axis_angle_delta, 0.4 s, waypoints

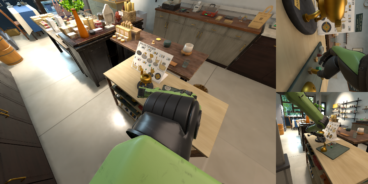R 157 -538 70, -71 -14 -69, 16 -99 4, 20, tips 15 29 125, 24 64 126, 6 64 125, -10 40 66. Base. Head -58 54. Camera 89 -62 749, 31 -50 -81, -85 -53 0

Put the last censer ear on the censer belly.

position: -2.9 -0.5 -2.8; rotation: 0.48 -0.43 -0.76 0.7; gripper: 2.1; thumb: 0.0 0.0 0.0; index: 0.0 0.0 0.0; ring: 0.0 0.0 -0.1
base: 0.0 0.0 0.0
head: 0.2 0.0
